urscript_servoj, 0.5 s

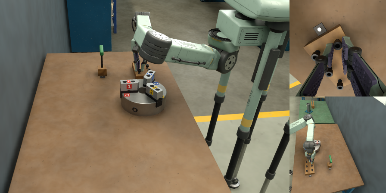R joints -29 108 84 126 72 85 -157, 530 -226 881, 0 0 -100, 87 -50 0, 15. Torso joints 618. Base. Camera 745 1013 1544, -16 -82 -55, -99 16 5
servoj([-0.5052, 1.8832, 1.4588, 2.2006, 1.2537, 1.4781, -2.7486])
rq_move(223)
set_torso([0.618])
set_base([0.000, 0.000, 0.0000])

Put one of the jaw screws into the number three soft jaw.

servoj([-0.5121, 1.9060, 1.4149, 2.1857, 1.2103, 1.5032, -2.7380])
rq_move(234)
